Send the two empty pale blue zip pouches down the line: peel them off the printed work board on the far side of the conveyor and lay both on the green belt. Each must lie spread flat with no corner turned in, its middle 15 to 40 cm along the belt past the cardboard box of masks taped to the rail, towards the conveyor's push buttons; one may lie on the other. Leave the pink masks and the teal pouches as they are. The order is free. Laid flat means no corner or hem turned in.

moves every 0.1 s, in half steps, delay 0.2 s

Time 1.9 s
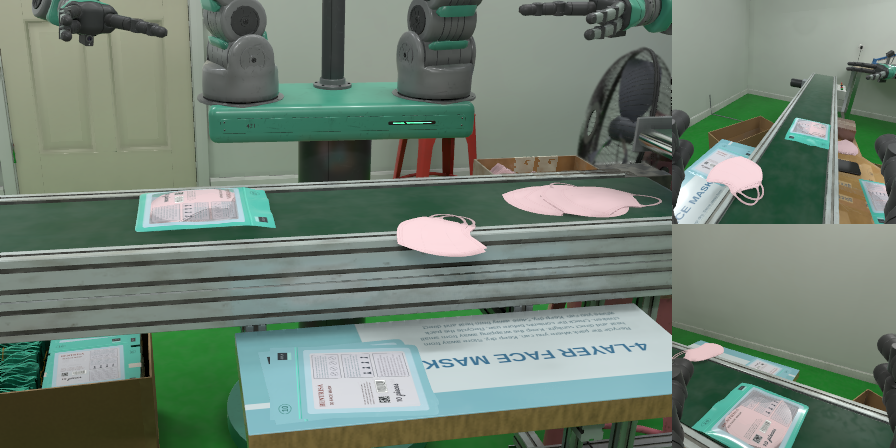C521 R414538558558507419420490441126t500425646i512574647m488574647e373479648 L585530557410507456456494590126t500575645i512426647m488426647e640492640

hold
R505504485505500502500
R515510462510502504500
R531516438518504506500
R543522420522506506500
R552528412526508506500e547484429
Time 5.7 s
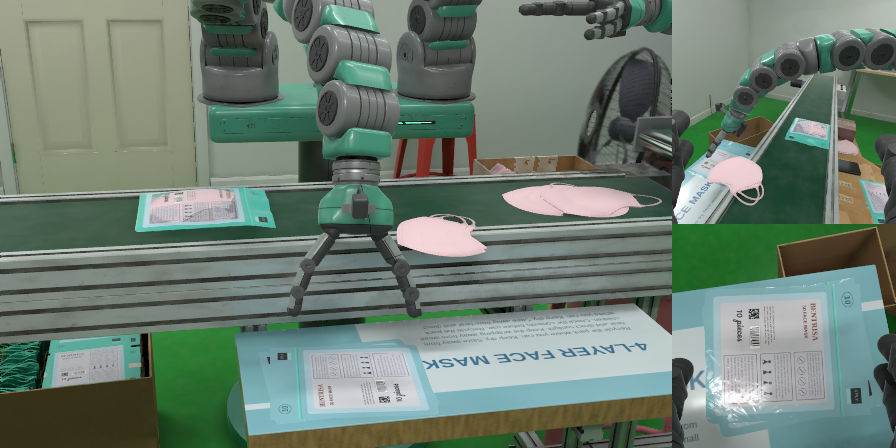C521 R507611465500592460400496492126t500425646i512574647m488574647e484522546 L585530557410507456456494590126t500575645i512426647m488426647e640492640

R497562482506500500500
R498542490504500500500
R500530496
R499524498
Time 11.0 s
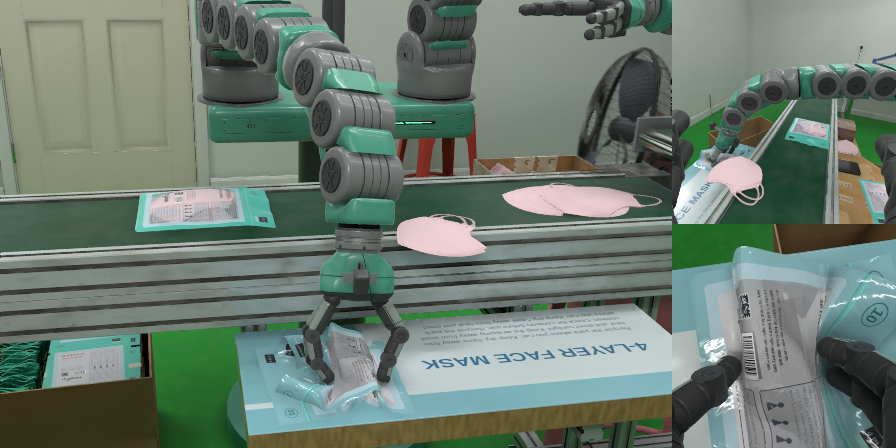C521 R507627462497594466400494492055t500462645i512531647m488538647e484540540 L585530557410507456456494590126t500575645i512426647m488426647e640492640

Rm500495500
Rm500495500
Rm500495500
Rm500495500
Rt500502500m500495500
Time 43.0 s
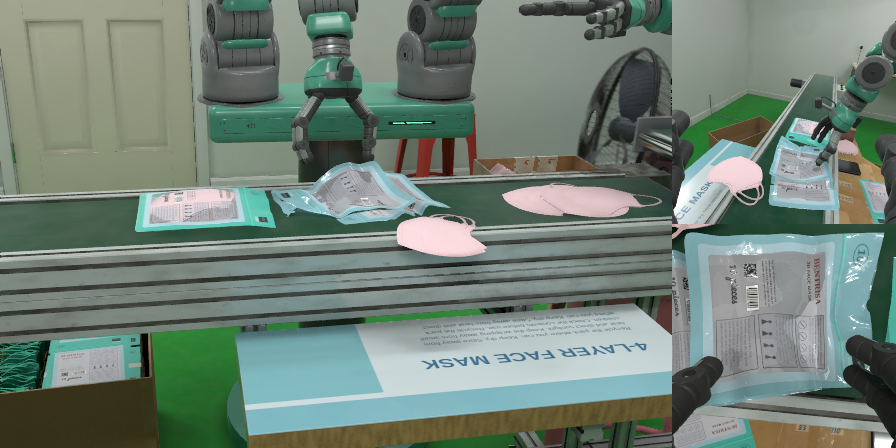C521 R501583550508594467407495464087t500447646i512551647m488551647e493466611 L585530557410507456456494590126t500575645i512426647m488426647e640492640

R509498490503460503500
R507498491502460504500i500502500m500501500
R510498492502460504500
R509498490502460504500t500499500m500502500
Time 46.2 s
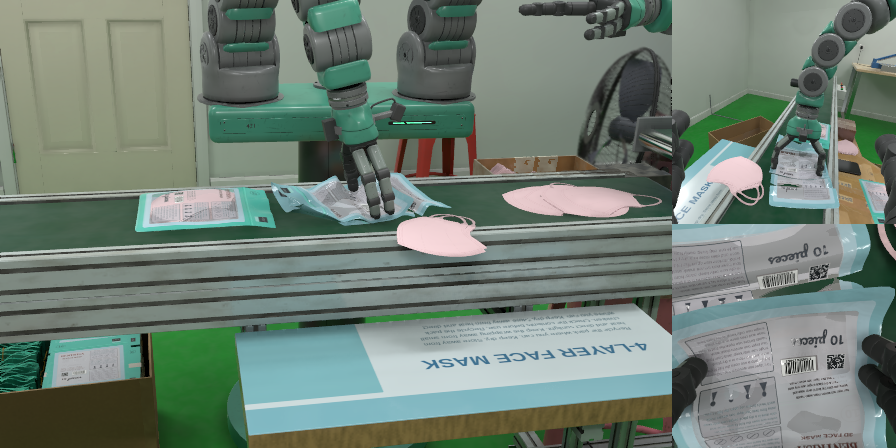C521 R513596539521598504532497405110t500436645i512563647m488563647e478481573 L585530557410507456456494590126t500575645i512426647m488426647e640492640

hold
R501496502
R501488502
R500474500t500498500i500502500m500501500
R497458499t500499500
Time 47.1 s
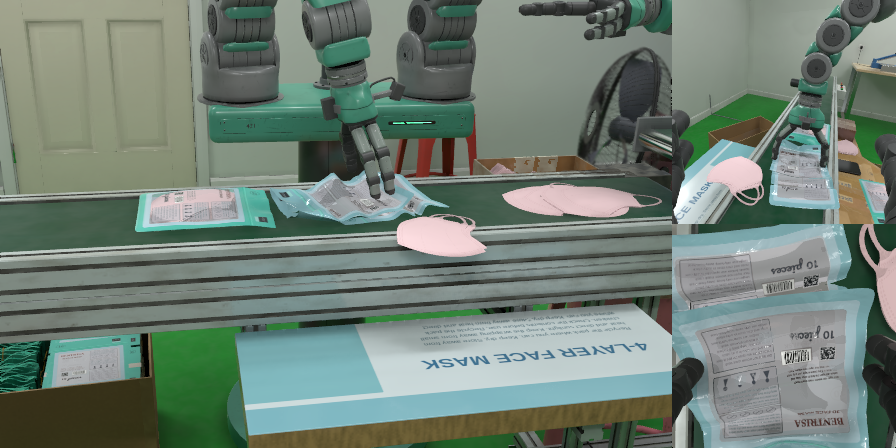C521 R512587540521598504532497405117t500433645i512566647m488566647e477475576 L585530557410507456456494590126t500575645i512426647m488426647e640492640

hold
hold
hold
R500500500500510500500t500508500i500494500m500495500
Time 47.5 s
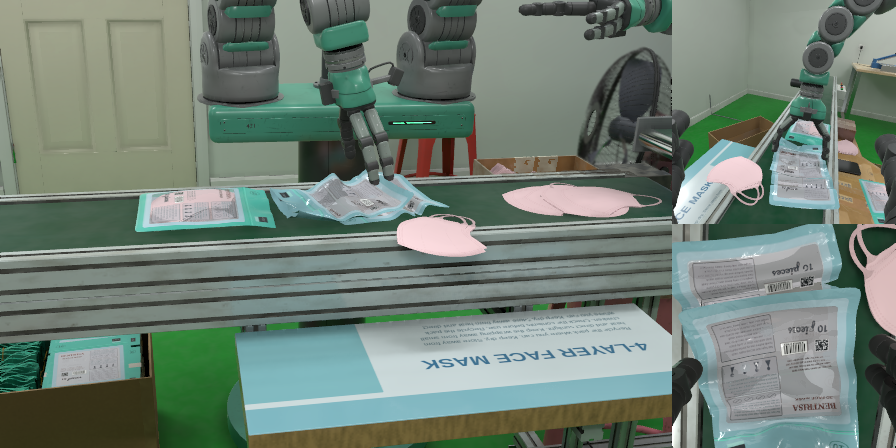C521 R511583539521598504532497405119t500432645i512567646m488567647e476472578 L585530557410507456456494590126t500575645i512426647m488426647e640492640

R501500502500520500500t500513500i500488500m500489500
R499500503500528500500t500512500i500488500m500488500
R500500504500532500500t500508500i500488500m500489500
R502500504498536501500i500488500m500488500
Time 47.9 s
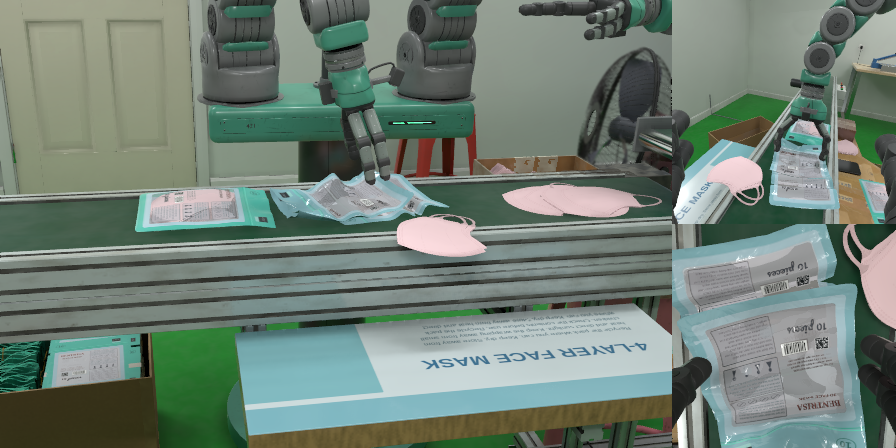C521 R511583540521598502523497403101t500441645i512559647m488560647e476471579 L585530557410507456456494590126t500575645i512426647m488426647e640492640

R502500504498538501500t500504500i500488500m500488500
R500500504500538500500t500505500i500488500m500488500
R501500502499536498500t500507500i500488500m500488500
R503502501497536499500t500508500i500488500m500488500
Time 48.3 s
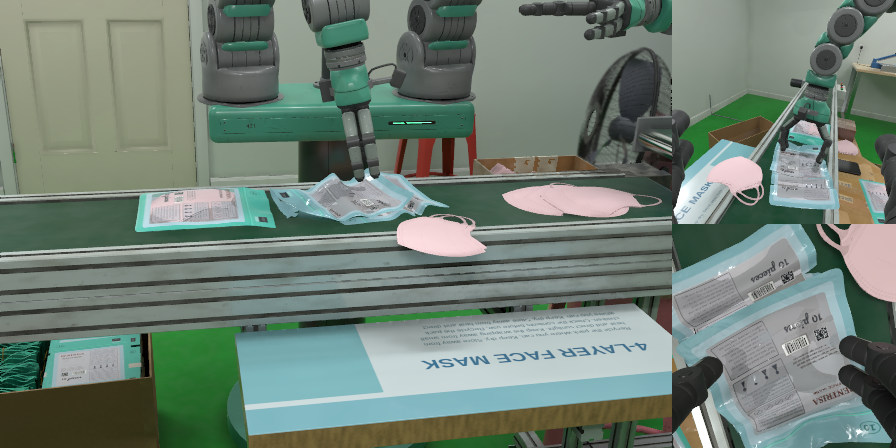C521 R511583540520598496494497400079t500448645i512544647m488544647e479470584 L585530557410507456456494590126t500575645i512426647m488426647e640492640

R502502504498536501500t500509500i500495500m500495500
R500502506500536500500t500509500i500495500m500495500
R500502506500536500500t500510500m500496500
R502502504497538499500t500502500m500497500
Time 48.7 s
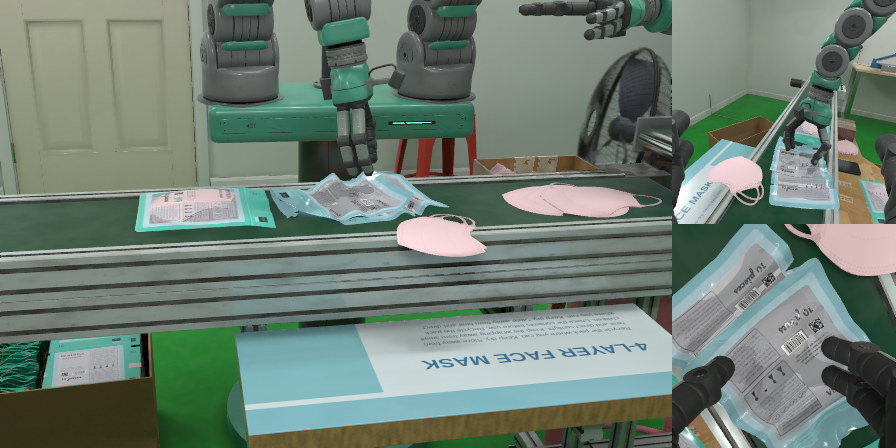C521 R512583541519598490472496404061t500457645i512534647m488535647e482469587 L585530557410507456456494590126t500575645i512426647m488426647e640492640

R503500501497538499500t500511498i500489498m500489498
R503498503500536500500t500504500i500499500m500499500
R502500504500536500500t500508499i500495499m500495499
R502500504498536501500t500500501i500504501m500504501
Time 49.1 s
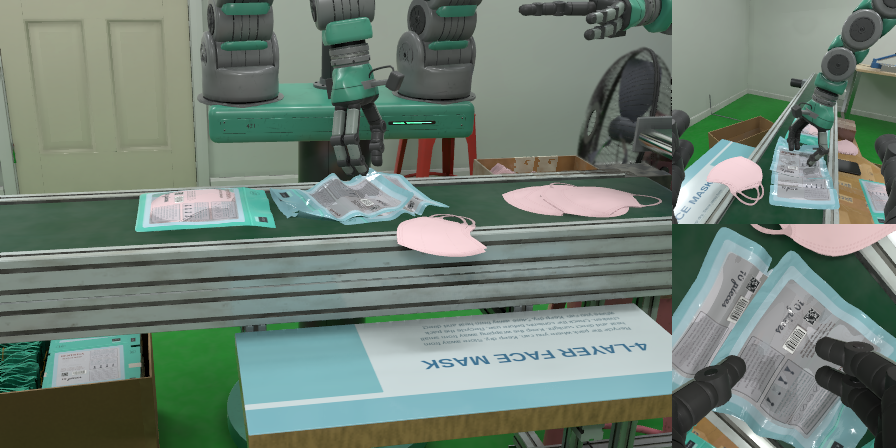C521 R512584541517597485448495415044t500466645i512528646m488528646e486468591 L585530557410507456456494590126t500575645i512426647m488426647e640492640

R501500502497536499500
R501500502497538499500
R501502502500538500500
R501502502500536500500
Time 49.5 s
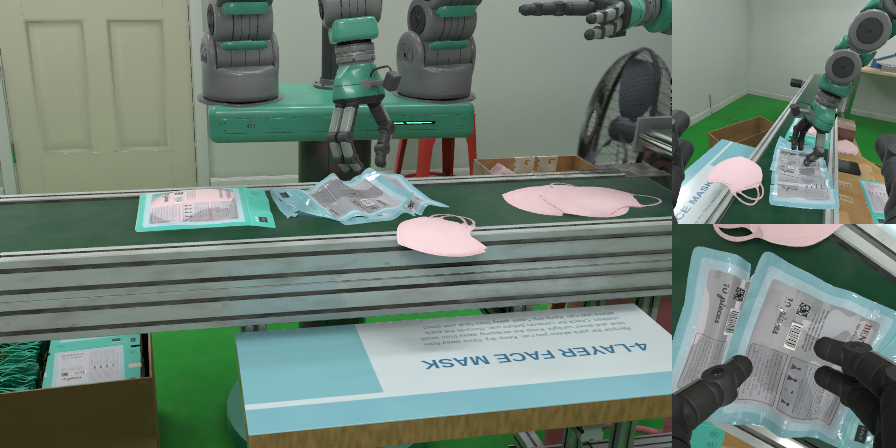C521 R512583542512597479425495434045t500468645i512530647m488531647e494469598 L585530557410507456456494590126t500575645i512426647m488426647e640492640

R502506504500534500500
R502516504498532501500
R502526504500526500500
R502532504500514500500
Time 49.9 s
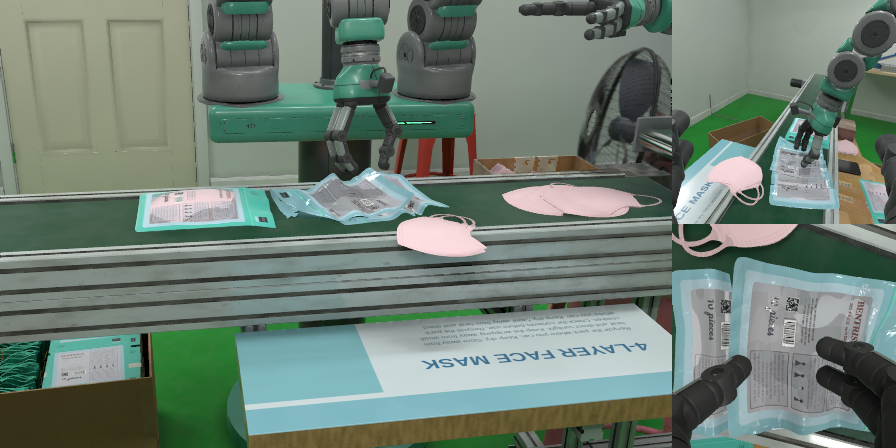C521 R512584542507597477412495452046t500468646i512531647m488531647e500470601 L585530557410507456456494590126t500575645i512426647m488426647e640492640

R501532502
R500530500
R500528500
R501526502
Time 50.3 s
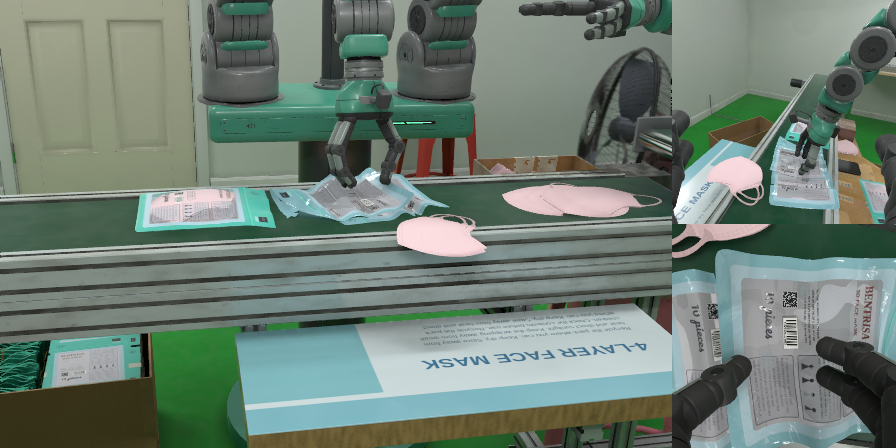C521 R512591542505597476408495460046t500468646i512531647m488531647e504475601 L585530557410507456456494590126t500575645i512426647m488426647e640492640

R501522502t500498500i500503500m500502500
R502516499
R504510500t500498500m500503500
R504506500t500496500i500503500m500505500
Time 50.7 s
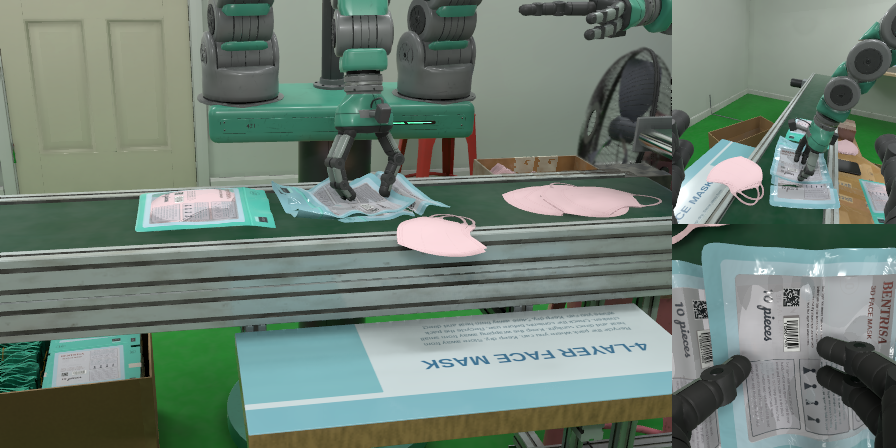C521 R512596543505597477409495460048t500467646i512532647m488531647e504478598 L585530557410507456456494590126t500575645i512426647m488426647e640492640

R505502502499500498500t500497500i500502500
R505500502t500495500i500505500m500507500
R505500502t500496500m500507500
R504502500m500506500
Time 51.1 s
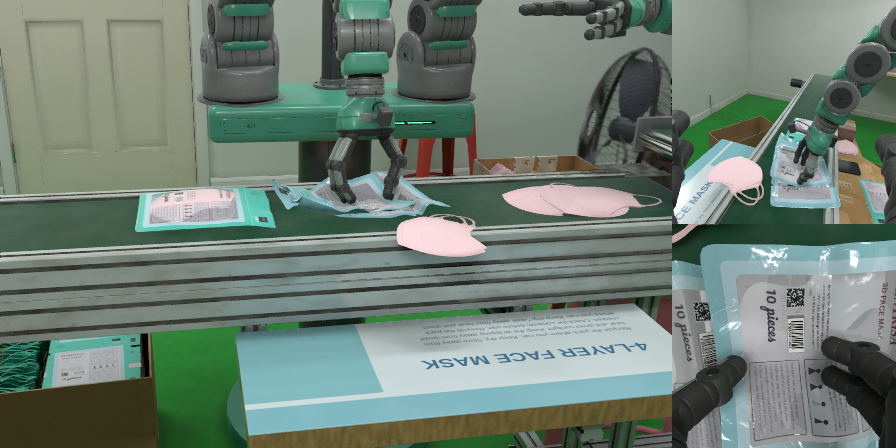C521 R513596543505597476408495460055t500464645i512535647m488536647e505479598 L585530557410507456456494590126t500575645i512426647m488426647e640492640

Rt500498500
hold
Rt500498500
R500498500m500501500
R500488500
R498476501t500496500i500504500m500504500
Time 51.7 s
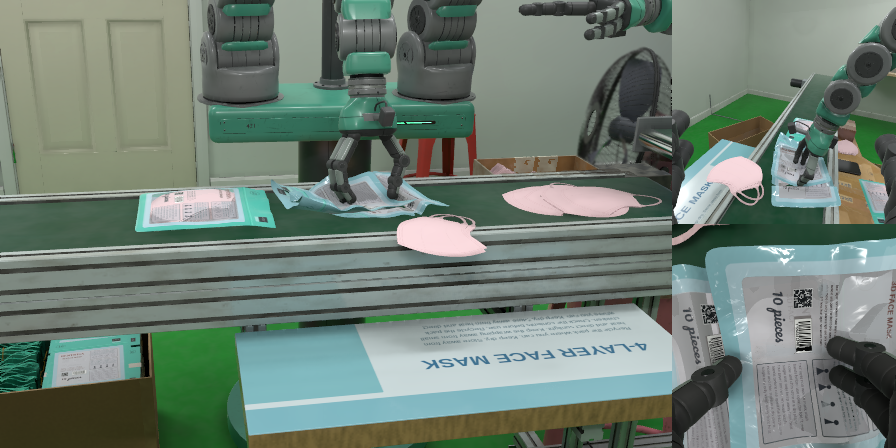C521 R514596543505597476408495460062t500461645i512538647m488541646e505479598 L585530557410507456456494590126t500575645i512426647m488426647e640492640

R497462497t500491500i500509500m500508500
R494456496t500487500i500514500m500512500
R491458495502500499500t500484500i500517500m500514500
R491468495t500483500i500518500m500516500
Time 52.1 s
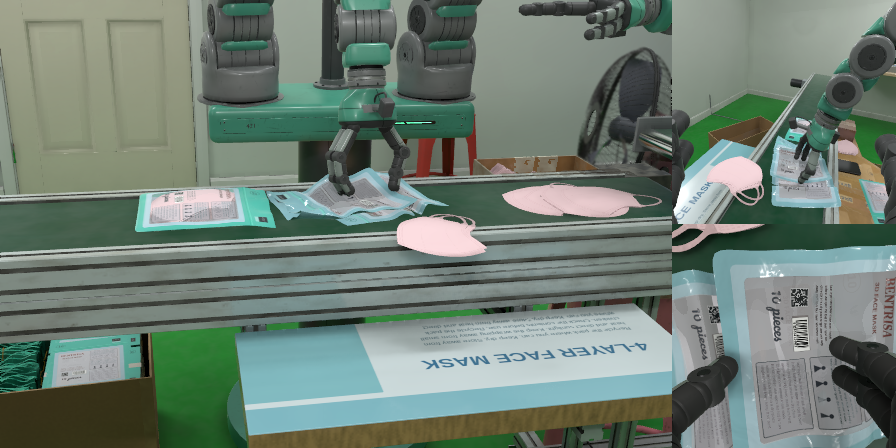C521 R514591543505597476408495460073t500454645i512544647m488546647e504475601 L585530557410507456456494590126t500575645i512426647m488426647e640492640

R491478493t500482500i500517500m500517500
R491486495499500498500t500485500i500514500m500514500
R491494495i500511499m500511499
R491500495t500495500
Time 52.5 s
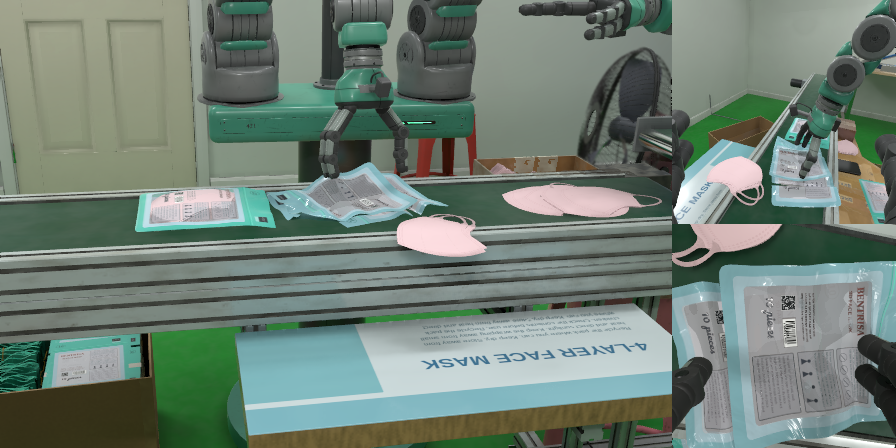C521 R512585542506597477408496460110t500436646i512563647m488563647e502472602 L585530557410507456456494590126t500575645i512426647m488426647e640492640

R493502494t500497500i500503500m500503500
R493500494
R491500495
R491500495
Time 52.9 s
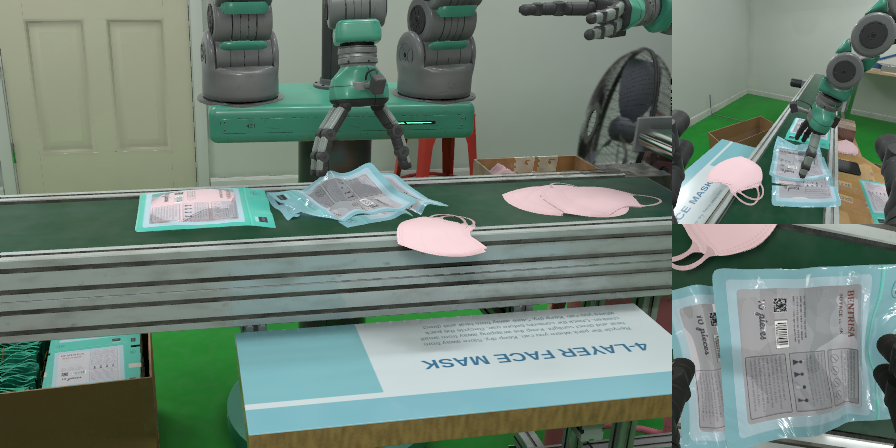C521 R510584541507597476408496460126t500426646i512574646m488574646e500471601 L585530557410507456456494590126t500575645i512426647m488426647e640492640

R492500497502500499500
R494500496
R493500494
R491500495
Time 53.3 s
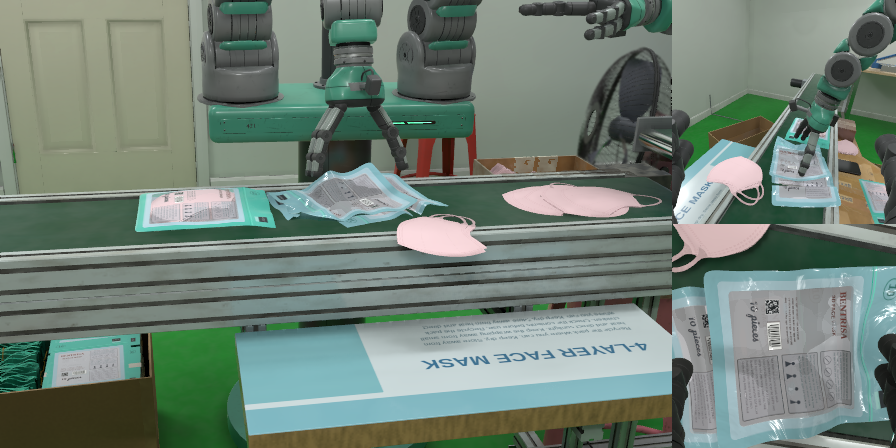C521 R509584540507597477408497460126t500425646i512574647m488574647e498471599 L585530557410507456456494590126t500575645i512426647m488426647e640492640

R491500495
R491500495
R493500494
R493500494
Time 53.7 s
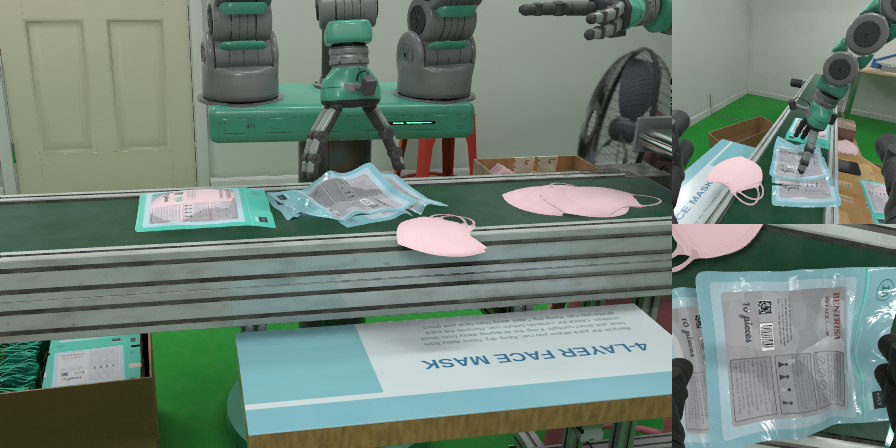C521 R507584539507597477408497460126t500425646i512574647m488574647e497471598 L585530557410507456456494590126t500575645i512426647m488426647e640492640

R491500495
R491498495499500498500
R491498495
R493500494
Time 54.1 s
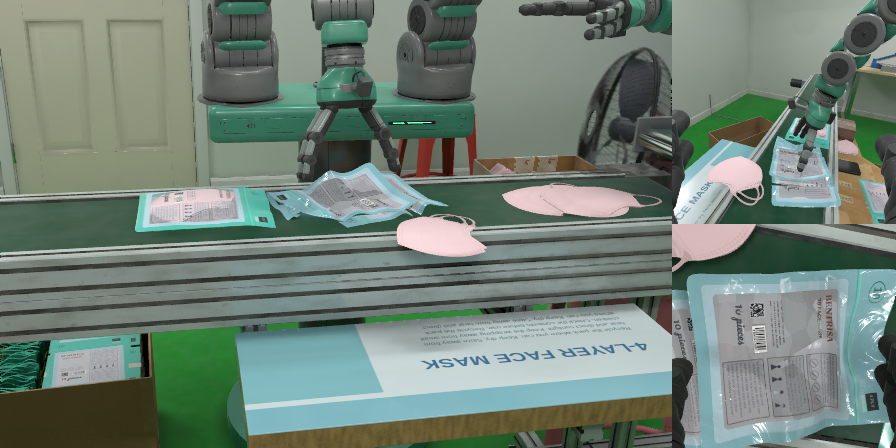C521 R505584538507597477408497460126t500425646i512574647m488574647e495471597 L585530557410507456456494590126t500575645i512426647m488426647e640492640

hold
hold
hold
R503500501500490500500t500506500i500494500m500494500
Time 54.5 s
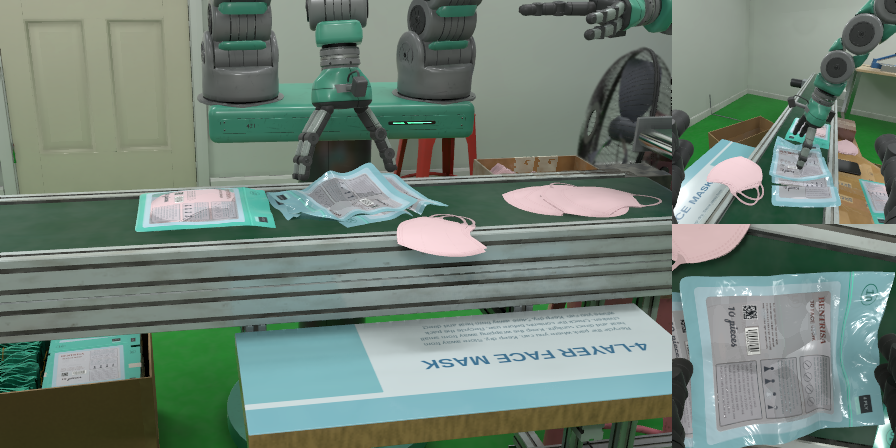C521 R504584537508597477408498460126t500425646i512574647m488574647e494471596 L585530557410507456456494590126t500575645i512426647m488426647e640492640

R505500502501480502500t500511500i500489500m500489500
R508498503501470502500t500511500i500489500m500488500
R510498503501464502500t500510499i500490499m500490499
R512498502501460502500t500507500i500497500m500496500
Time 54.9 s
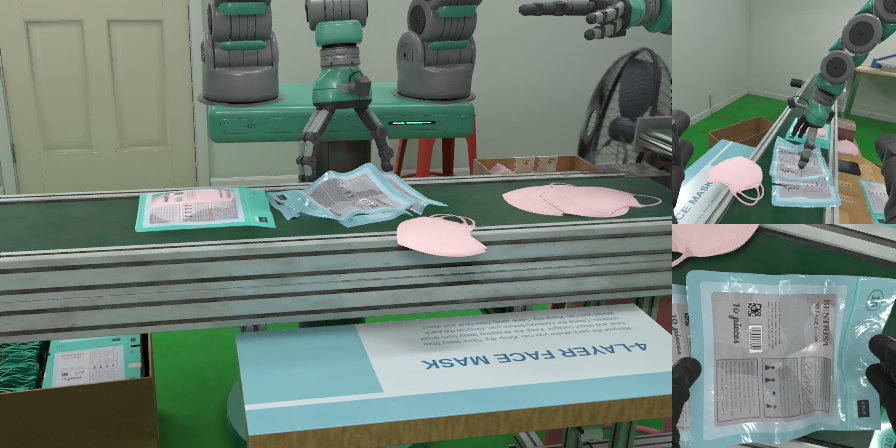C521 R505584537509597478412497452116t500433646i512565647m488566647e493471595 L585530557410507456456494590126t500575645i512426647m488426647e640492640

R512498502501460502500i500497500m500497500
R512498504501460502500t500502502i500494501m500494501
R512498504501460502500t500496500i500499500m500498500
R512500504501460502500t500500499
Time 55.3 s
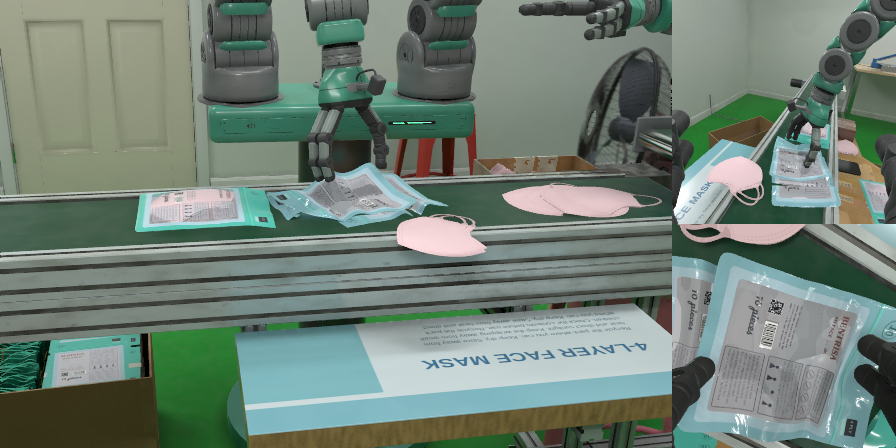C521 R507584538513597482429496430101t500441646i512559647m488559647e489469592 L585530557410507456456494590126t500575645i512426647m488426647e640492640

R512500502501460502500t500511500i500492500m500492500
R510500503502460504500t500502499i500500499m500501499
R510498504503460503500m500502500
R512500504503460501500
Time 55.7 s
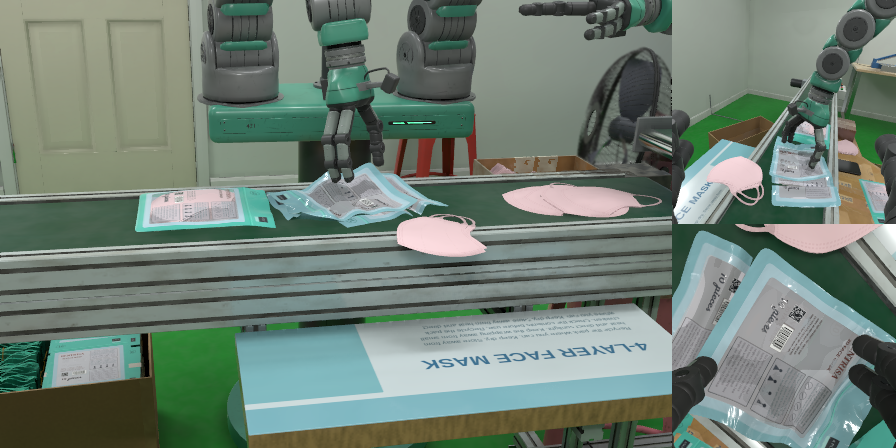C521 R510584538516598486452495412091t500445646i512554647m488553647e486469589 L585530557410507456456494590126t500575645i512426647m488426647e640492640

R512500504501460502500
R510500504501460502500i500501500m500501500
R512498504501460502500
R513498501501462502500
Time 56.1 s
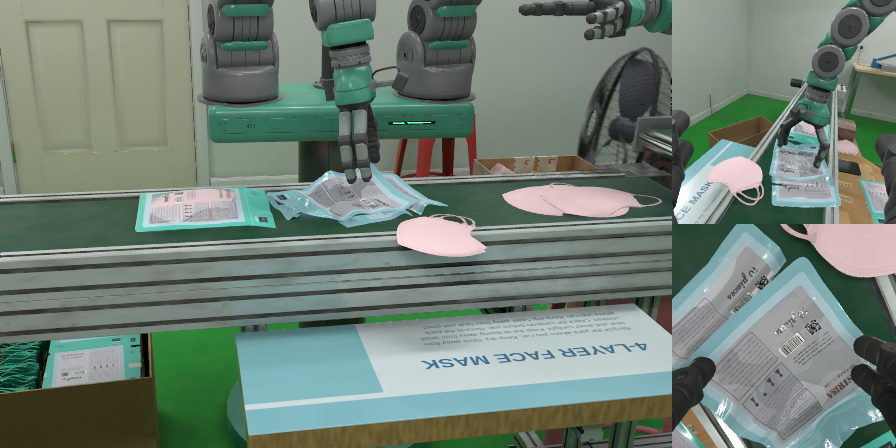C521 R512583539517598492479496402098t500442645i512557646m488557647e484470586 L585530557410507456456494590126t500575645i512426647m488426647e640492640

R513498501501462502500
R512498502501460502500
R510500504501460502500
R510500503501460502500
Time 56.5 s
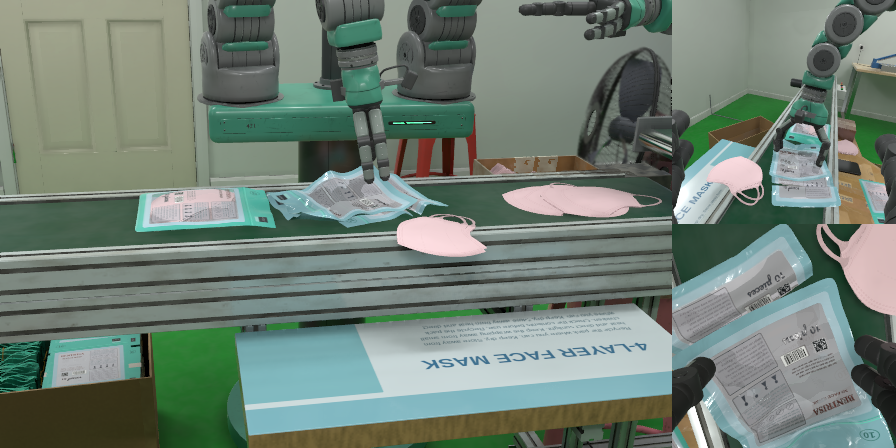C521 R515583540517598498507496400099t500442645i512557646m488557647e484470583 L585530557410507456456494590126t500575645i512426647m488426647e640492640

R509502501501462502500
R509518501501470502500
R508536503501480502500t500499500i500501500m500501500
R505542502
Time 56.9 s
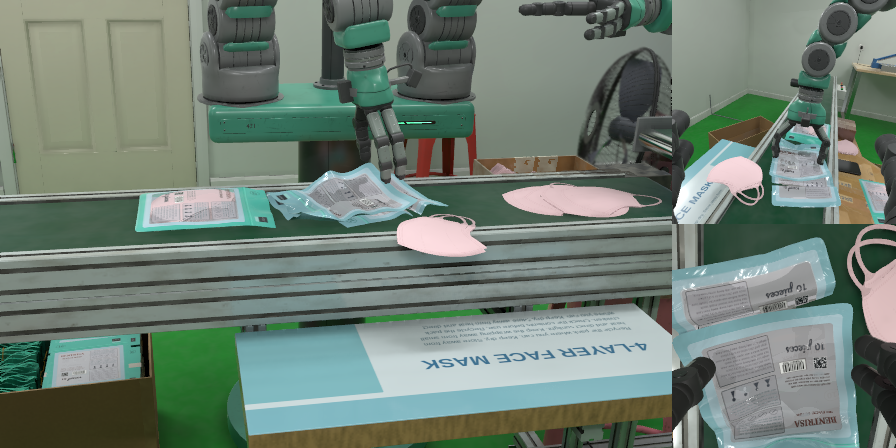C521 R517584540516599503536497407099t500442645i512557646m488557647e485472580 L585530557410507456456494590126t500575645i512426647m488426647e640492640

R503536501t500498500i500502500m500502500
R500528500500500500500t500498500i500502500m500502500
R503524501t500498500i500502500m500502500
R503522501t500497500i500503500m500503500
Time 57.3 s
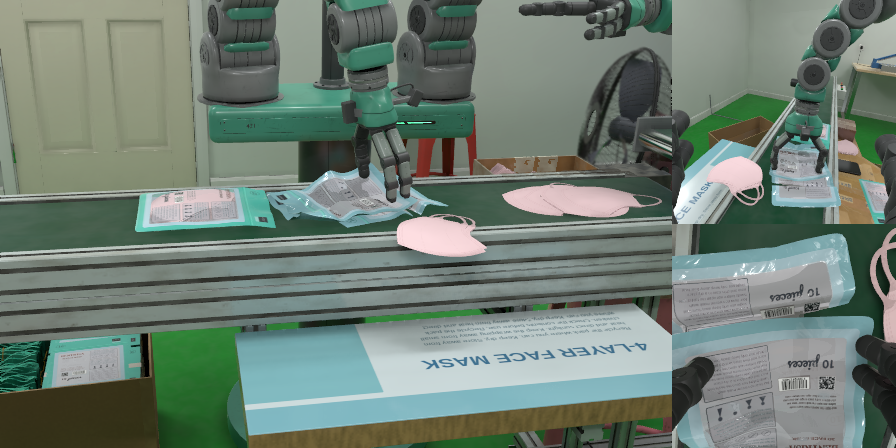C521 R518591541515599504540498408101t500440645i512558646m488558647e486477577 L585530557410507456456494590126t500575645i512426647m488426647e640492640

R503520501t500498500i500502500
R503514503t500498500i500503500m500503500
R506510504
R509506507t500499500i500501500
